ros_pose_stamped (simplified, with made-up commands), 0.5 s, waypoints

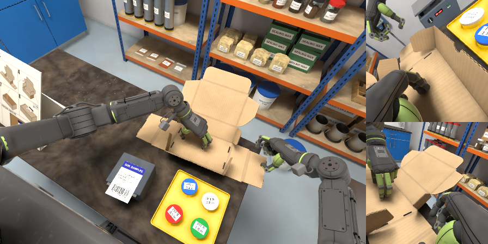R 521 -317 82, -11 42 -90, 79 59 18, 30, tips 16 16 110, 16 77 108, 6 44 74, -10 40 66, -21 39 60. L 505 -83 17, 1 -1 -100, -7 100 -1, 73, tips 15 -3 124, 24 -91 125, 6 -91 125, -10 -40 66, -21 -39 60. Base. Camera 100 -181 702, 55 21 -81, 45 -89 7
right_pose: {position: {x: 0.5212, y: -0.3170, z: 0.0820}, orientation: {x: -0.420, y: -0.880, z: -0.170, w: 0.143}}
right_gripper: {position: 0.0297}
right_thumb: {thumb_x: 0.0160, thumb_y: 0.0156, thumb_z: 0.1099}
right_index: {index_x: 0.0160, index_y: 0.0770, index_z: 0.1076}
right_middle: {middle_x: 0.0058, middle_y: 0.0436, middle_z: 0.0743}
right_ring: {ring_x: -0.0099, ring_y: 0.0405, ring_z: 0.0657}
right_little: {little_x: -0.0215, little_y: 0.0387, little_z: 0.0600}
left_pose: {position: {x: 0.5054, y: -0.0826, z: 0.0168}, orientation: {x: -0.035, y: 0.999, z: -0.005, w: 0.005}}
left_gripper: {position: 0.0730}
left_thumb: {thumb_x: 0.0150, thumb_y: -0.0029, thumb_z: 0.1239}
left_index: {index_x: 0.0239, index_y: -0.0906, index_z: 0.1249}
left_middle: {middle_x: 0.0063, middle_y: -0.0910, middle_z: 0.1251}
left_ring: {ring_x: -0.0098, ring_y: -0.0402, ring_z: 0.0659}
left_little: {little_x: -0.0209, little_y: -0.0393, little_z: 0.0597}
base: {forward: 0.0000, left: 0.0000, turn_left: 0.000}

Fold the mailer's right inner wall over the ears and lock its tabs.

right_pose: {position: {x: 0.5283, y: -0.3448, z: 0.0724}, orientation: {x: -0.226, y: -0.958, z: -0.173, w: -0.022}}
right_gripper: {position: 0.0291}
right_thumb: {thumb_x: 0.0150, thumb_y: 0.0169, thumb_z: 0.1107}
right_index: {index_x: 0.0161, index_y: 0.0746, index_z: 0.1071}
right_middle: {middle_x: 0.0055, middle_y: 0.0435, middle_z: 0.0742}
right_ring: {ring_x: -0.0098, ring_y: 0.0408, ring_z: 0.0657}
right_little: {little_x: -0.0206, little_y: 0.0387, little_z: 0.0591}
left_pose: {position: {x: 0.5041, y: -0.0810, z: 0.0086}, orientation: {x: -0.035, y: 0.999, z: 0.002, w: 0.001}}
left_gripper: {position: 0.0754}
left_thumb: {thumb_x: 0.0140, thumb_y: -0.0029, thumb_z: 0.1249}
left_index: {index_x: 0.0239, index_y: -0.0905, index_z: 0.1249}
left_middle: {middle_x: 0.0059, middle_y: -0.0958, middle_z: 0.1263}
left_ring: {ring_x: -0.0097, ring_y: -0.0394, ring_z: 0.0652}
left_little: {little_x: -0.0214, little_y: -0.0396, little_z: 0.0589}
base: {forward: 0.0001, left: 0.0000, turn_left: 0.000}
